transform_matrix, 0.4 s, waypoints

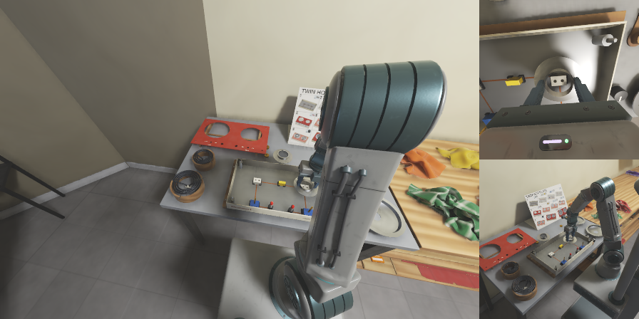R 420 -57 53, -1 0 -100, 0 -100 0, 59. Base. Camera 1 163 633, 65 11 -75, 17 -99 0
matrix: 1.000 0.001 -0.006 0.420 0.001 -1.000 0.003 -0.057 -0.006 -0.003 -1.000 0.053; gripper: 0.059
base: 0.000 0.000 0.000

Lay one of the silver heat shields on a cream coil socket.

matrix: 1.000 0.001 -0.006 0.419 0.001 -1.000 0.003 -0.056 -0.006 -0.003 -1.000 0.044; gripper: 0.053
